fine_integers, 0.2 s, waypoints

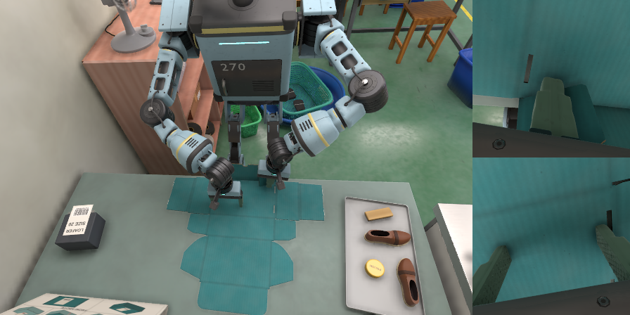R 523 -57 355, 0 0 -100, 0 -100 0, 90. L 441 96 369, -2 -16 -99, -1 -99 16, 0. Base. Camera 1006 110 1280, -60 -13 -79, -10 99 -9
52305,-5745,35486,-31412,31,-74,8997,44087,9585,36889,29774,-159,-221,0,0,0,0

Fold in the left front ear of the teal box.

52198,-5781,34491,-31415,-54,-35,9016,46592,13304,36996,29674,-111,683,41,-1,-5,-2
